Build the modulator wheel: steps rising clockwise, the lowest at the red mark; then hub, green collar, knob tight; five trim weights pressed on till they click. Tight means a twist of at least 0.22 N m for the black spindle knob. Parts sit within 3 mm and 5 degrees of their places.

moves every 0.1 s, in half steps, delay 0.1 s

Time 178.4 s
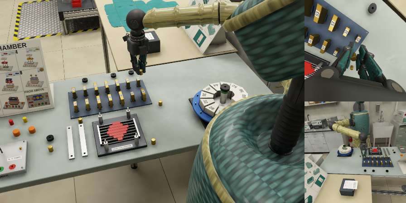C540 R484693539499600501585500552016e596618505

R614500455499472498500
R614500455499472498500
R615500456497472500500
R614500458496472498500
R614502458497472497500e613514469
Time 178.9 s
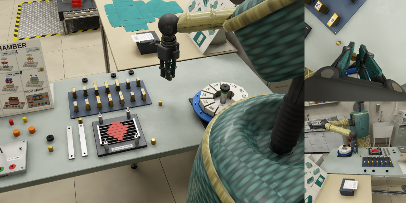C540 R516693528499600501568500573016e629617502

R611500457499472498500e611516463
R595500463499478498500e594514465
R575500470499482498500
R543508482499488498500
R519516492
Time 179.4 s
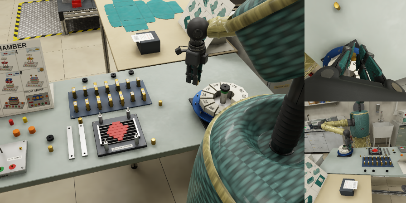C540 R541693518499600501552500586016e657620493

R506530498499498498500
R502544499
R502540499
R500524500
R499510498
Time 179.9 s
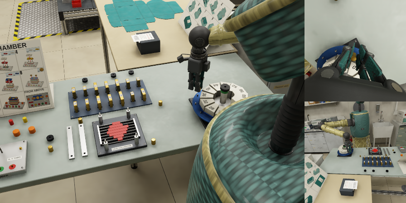C540 R543702518500600500550500586016e659623492

R499504498
hold
hold
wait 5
R497498497
hold
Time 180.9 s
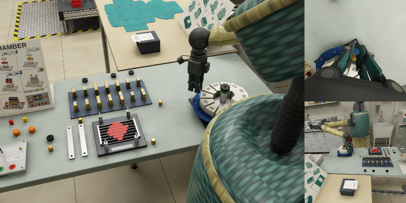C540 R542703518500600500550500586016e658623492

hold
hold
R497506497
R496512495
R496512495501500502500
R499510498
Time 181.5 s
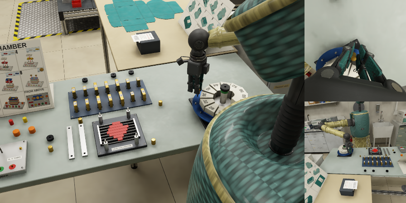C540 R542705517500600500550500586016e658624493

R500508500
R499506498
R499504498
hold
hold
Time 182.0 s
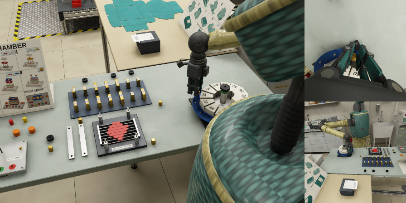C540 R542707517499600501550500586016e658624493

R499508498
R499516498
R499516498
R499520498
R499520498
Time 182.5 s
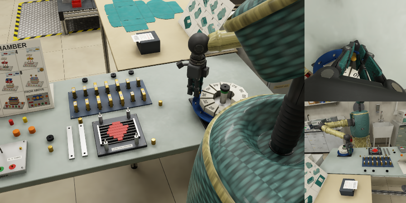C540 R542708517499600501550500586016e657625493

hold
hold
hold
R497500497
R497494497
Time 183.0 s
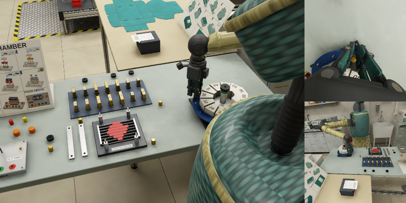C540 R542710517499600501550500586015e657625493

R497492497
hold
hold
R497492497500500500516
hold
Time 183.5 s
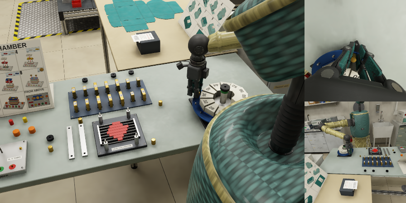C540 R542709517499600501550500586015e657625493

hold
hold
R500496500
R500486500e506502498
R497468500500502500500e502500499
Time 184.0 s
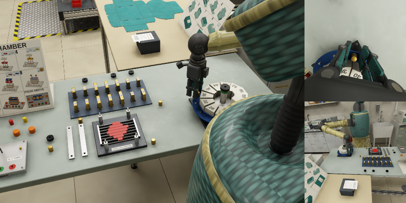C540 R542708517499600501550500586031e657625493

R493452498500506500500e499486498
R480452498500520500500e487476503
R460464500499540498500e465480514
R439478500499558498500e446482523
R423492500499574498500e427484528
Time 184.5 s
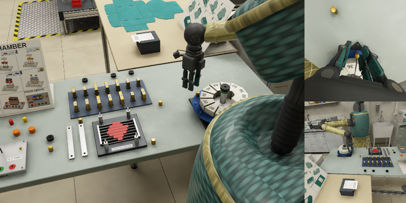C540 R535697517499600500568500573031e654621494

R414504498500584500500e420488529
R411516497500586500500e411494529
R416532498500582500500e416500525
R425548498502574499500e419512522
R442548500502560499500
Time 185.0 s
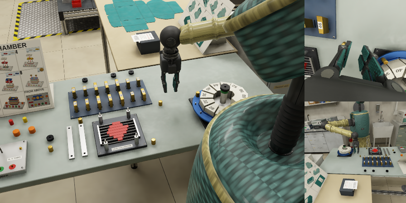C540 R513702517500600500600500504031e632618502

R463534500501538502500
R482518497501520502500
R494508500
R497502500501502502500
hold
